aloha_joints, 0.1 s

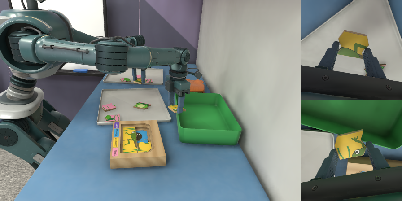R joints 91 38 -99 74 -87 82 22, 559 -242 105, 0 0 -100, 25 -97 0, 57. L joints 63 31 -64 99 66 -103 99, 472 133 94, 5 1 -100, 64 -77 2, 49. Torso joints 315. Base. Camera 280 -1008 498, 20 89 -42, 98 -21 3
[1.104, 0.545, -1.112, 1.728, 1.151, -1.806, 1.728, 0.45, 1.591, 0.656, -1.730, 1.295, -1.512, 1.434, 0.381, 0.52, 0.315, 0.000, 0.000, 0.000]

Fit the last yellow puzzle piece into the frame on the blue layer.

[1.150, 0.362, -1.162, 1.601, 1.117, -1.803, 1.650, 0.36, 1.591, 0.654, -1.730, 1.293, -1.512, 1.433, 0.382, 0.44, 0.315, 0.000, 0.000, 0.000]
